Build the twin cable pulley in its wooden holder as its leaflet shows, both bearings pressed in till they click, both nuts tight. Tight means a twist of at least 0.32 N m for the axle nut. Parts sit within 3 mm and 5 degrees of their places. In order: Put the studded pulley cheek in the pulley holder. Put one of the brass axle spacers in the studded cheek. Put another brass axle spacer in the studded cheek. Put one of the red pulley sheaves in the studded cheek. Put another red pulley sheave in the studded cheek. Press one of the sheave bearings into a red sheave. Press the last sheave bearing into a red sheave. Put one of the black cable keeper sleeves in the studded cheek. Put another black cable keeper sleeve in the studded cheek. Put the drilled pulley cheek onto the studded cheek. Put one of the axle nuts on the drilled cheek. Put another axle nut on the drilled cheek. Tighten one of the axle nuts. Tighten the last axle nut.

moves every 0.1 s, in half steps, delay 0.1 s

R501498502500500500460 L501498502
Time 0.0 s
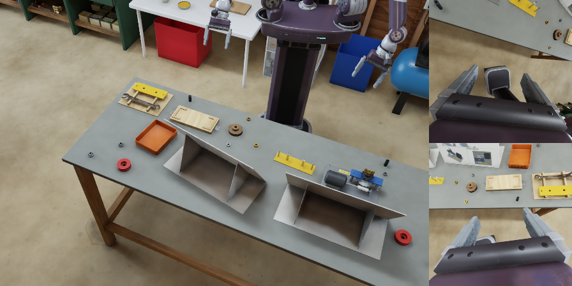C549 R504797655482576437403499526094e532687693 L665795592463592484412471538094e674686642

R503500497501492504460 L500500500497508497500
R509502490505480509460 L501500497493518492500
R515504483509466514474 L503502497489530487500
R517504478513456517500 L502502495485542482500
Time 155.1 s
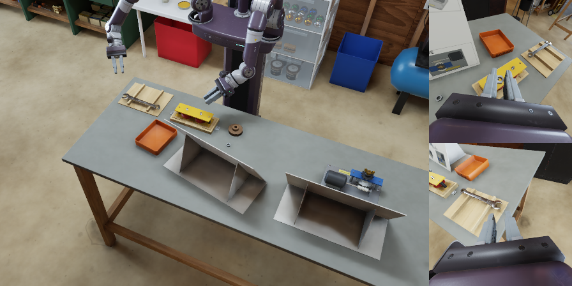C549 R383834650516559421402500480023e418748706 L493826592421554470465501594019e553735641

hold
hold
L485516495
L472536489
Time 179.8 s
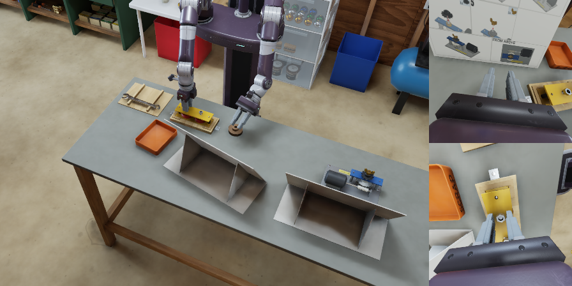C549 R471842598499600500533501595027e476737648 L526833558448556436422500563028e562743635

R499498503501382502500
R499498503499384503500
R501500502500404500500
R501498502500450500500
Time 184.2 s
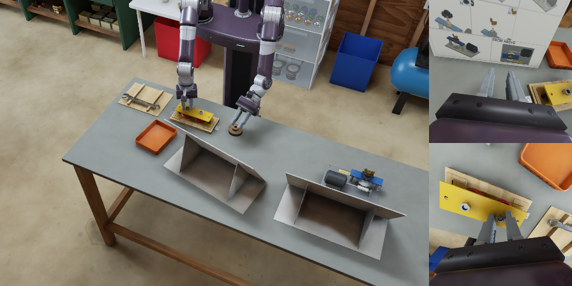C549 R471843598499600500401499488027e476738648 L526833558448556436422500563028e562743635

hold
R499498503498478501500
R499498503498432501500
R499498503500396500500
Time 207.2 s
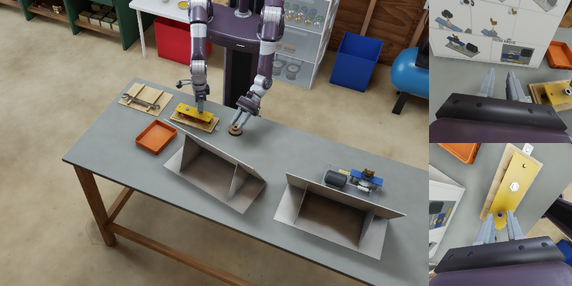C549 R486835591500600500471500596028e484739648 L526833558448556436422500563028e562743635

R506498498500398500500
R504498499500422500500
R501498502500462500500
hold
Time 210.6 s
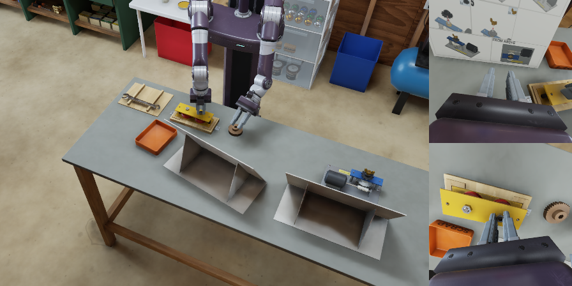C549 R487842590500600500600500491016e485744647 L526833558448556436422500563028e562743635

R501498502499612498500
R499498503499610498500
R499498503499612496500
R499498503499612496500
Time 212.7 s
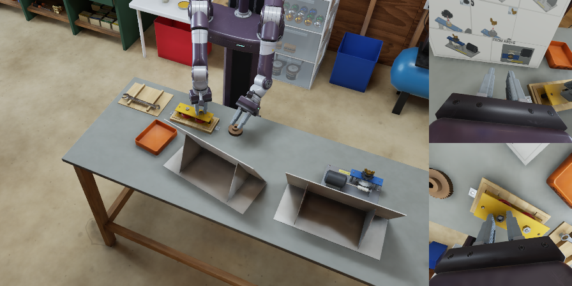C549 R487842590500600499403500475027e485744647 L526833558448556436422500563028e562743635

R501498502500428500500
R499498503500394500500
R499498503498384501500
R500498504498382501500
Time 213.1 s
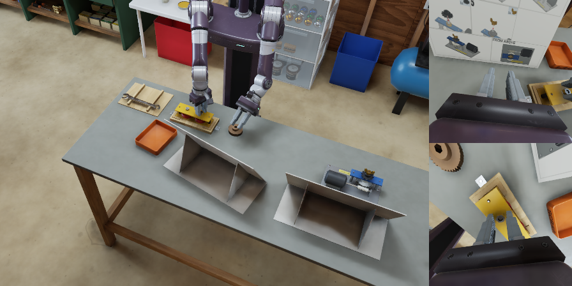C549 R487842590500600499440500420027e485744647 L526833558448556436422500563028e562743635

R500498504499382503500
R499498503499382503500
R499498503500384500500
R499498503500384500500
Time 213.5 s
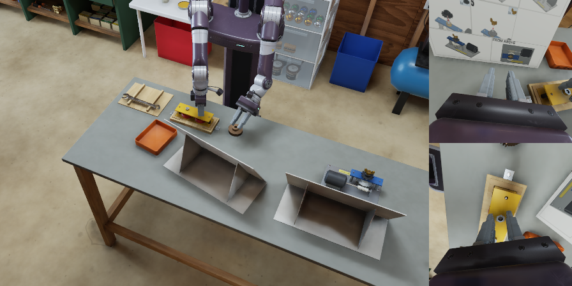C549 R487842590500600499512499401027e485744647 L526833558448556436422500563028e562743635

R499498503500382500500
R499498503499382503500
R499498503499384503500
R501498502501384502500
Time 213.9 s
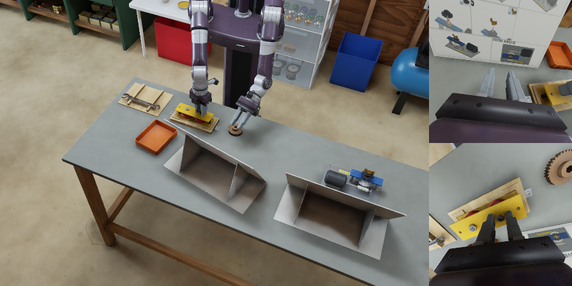C549 R487842590500600499589500455027e485744647 L526833558448556436422500563028e562743635

R501498502500382500500
R499500503498382501500
R499500503498384501500
R500498504499384503500
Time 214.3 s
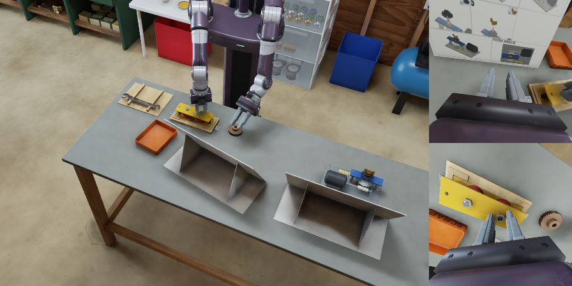C549 R487842590500600499596500529027e485744647 L526833558448556436422500563028e562743635

R500498504499382503500
R499498503499382503500
R499498503501384502500
R499498503500384500500
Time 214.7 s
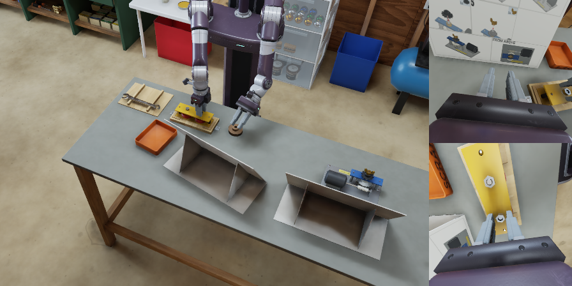C549 R487842590500600499539501592027e485744647 L526833558448556436422500563028e563743635

R499498503498382501500
R499498503498382501500
R499498503499384503500
R499498503499408503500
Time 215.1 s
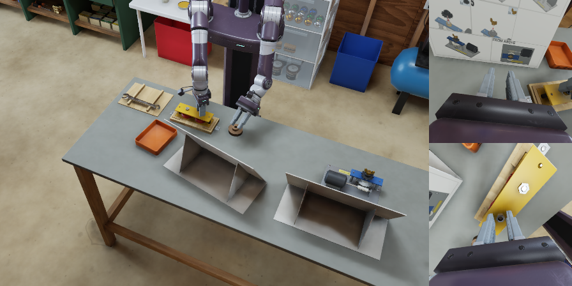C549 R487842590500600500455500589027e485744647 L526833558448556436422500563028e562743635

R501498502500454500500
hold
R499498503
hold
R499498503498502501473
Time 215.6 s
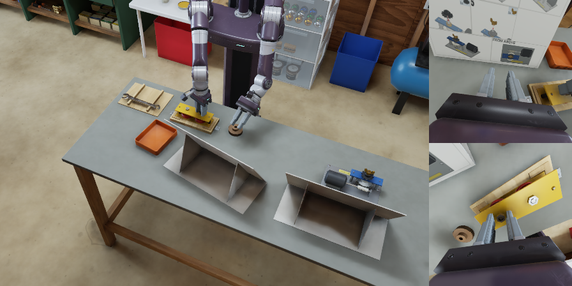C549 R487842590500600500429500571027e485744647 L526833558448556436422500563028e562743635

hold
R499498503500500500500
hold
R499498503500526500500
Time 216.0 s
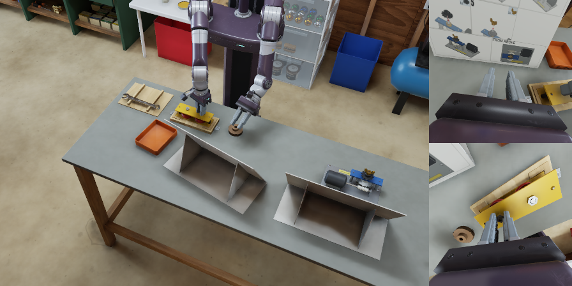C549 R487842590500600499430500571016e485744647 L526833558448556436422500563028e562743635

R499498503499572498500
R499498503499606498500
R501498502501616497500
R501498502501616497500
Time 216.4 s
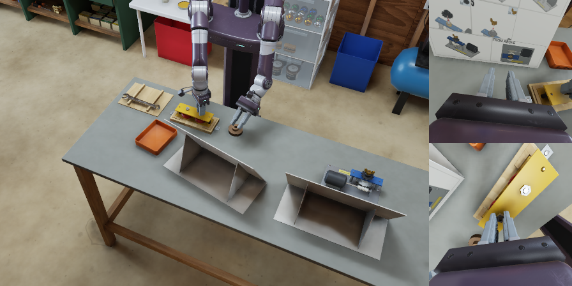C549 R487842590500600499469501595016e485744647 L526833558448556436422500563028e563743635

R501498502499616498500
R501498502499618498500
R501498502501618497500
R501498502501616497500
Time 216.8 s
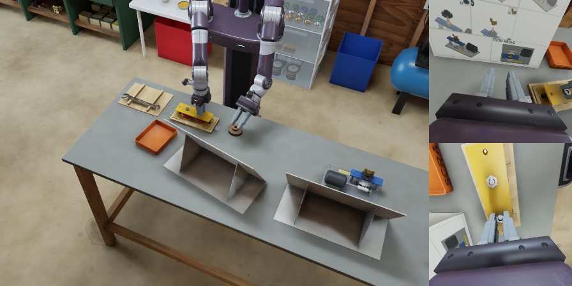C549 R487842590500600499553501585016e485744647 L526833558448556436422500563028e562743635

R501498502499618498500
R501498502499618498500
R501498502501616497500
R499498503501618497500
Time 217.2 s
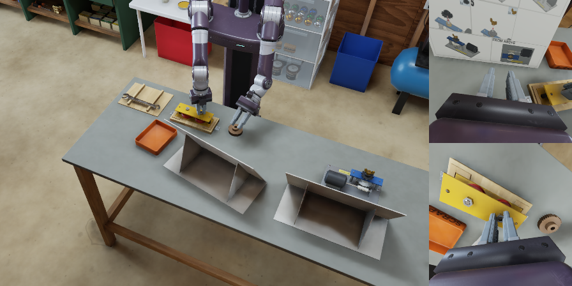C549 R487842590499600499599501514016e486744647 L526833558448556436422500563028e562743635

R499498503499616498500
R499498503499618498500
R499498503499618498500
R499498503499616498500
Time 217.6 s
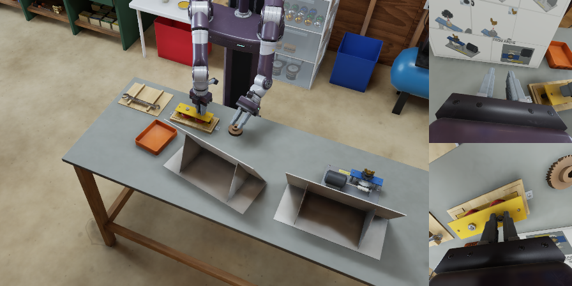C549 R487842590500600500574500433016e485745647 L526833558448556436422500563028e563743635

R499498503499618498500
R499498503499618498500
R499498503499618498500
R499498503499618498500
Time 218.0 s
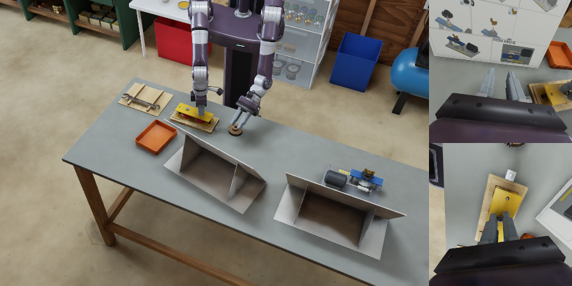C549 R487842590500600500497500400016e485745647 L526833558448556436422500563028e563743635

R499498503499616498500
R499498503499616498500
R499498503500618500500
R499498503500592500500
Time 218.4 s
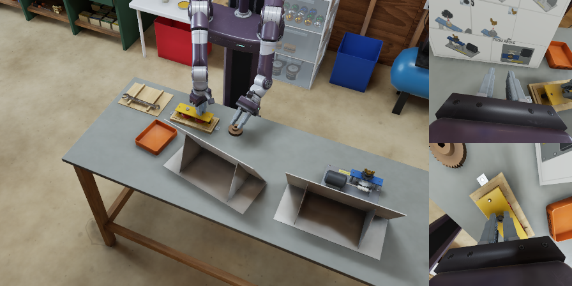C549 R487842590500600500421500438016e485744647 L526833558448556436422500563028e562743635

R499498503500544500500
hold
hold
R499498503500500500511
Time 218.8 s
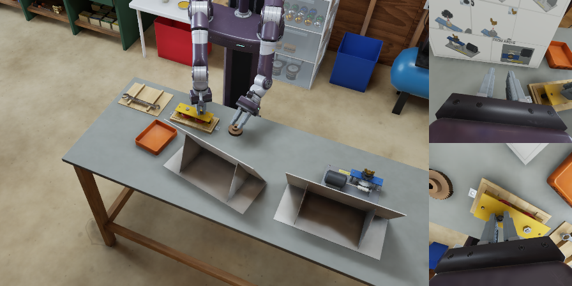C549 R487842590500600500403500476016e485744647 L526833558448556436422500563028e562743635

hold
hold
hold
R500498504500492500500
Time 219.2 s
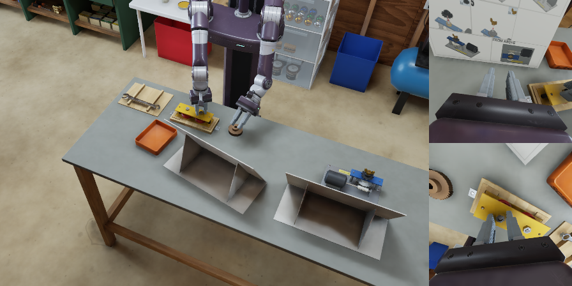C549 R487842590500600500403500476027e485745647 L526833558448556436422500563028e562743635

R500498504500450500500
R501498502498408501500
R501498502498388501500
R499498503500384500500
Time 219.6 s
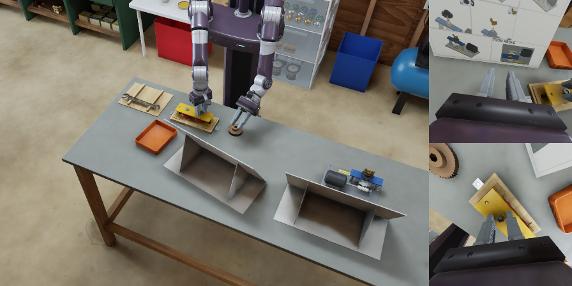C549 R487843590500600499431499428027e485744647 L526833558448556436422500563028e562743635

R499498503500382500500
R499498503498382501500
R499498503499382503500
R499498503499384503500
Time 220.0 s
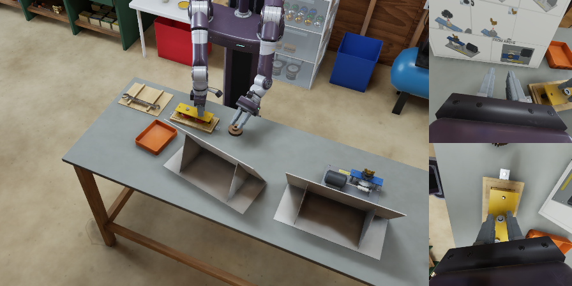C549 R487843590500600499500499400027e485744647 L526833558448556436422500563028e562743635

R499498503500384500500
R499498503500384500500
R499498503499384503500
R499498503499384503500
